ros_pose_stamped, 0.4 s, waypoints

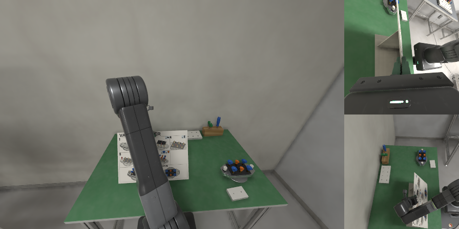R 474 59 1151, -42 -56 -72, -87 1 50, 3. Base. Camera -78 -6 1601, 87 -7 -49, -8 -100 0
pose: {position: {x: 0.4737, y: 0.0590, z: 1.1509}, orientation: {x: 0.703, y: -0.603, z: 0.024, w: 0.375}}
gripper: {position: 0.0028}
base: {forward: 0.0000, left: 0.0000, turn_left: 0.000}

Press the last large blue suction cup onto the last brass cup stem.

pose: {position: {x: 0.5221, y: -0.0813, z: 1.1919}, orientation: {x: 0.703, y: -0.603, z: 0.024, w: 0.378}}
gripper: {position: 0.0003}
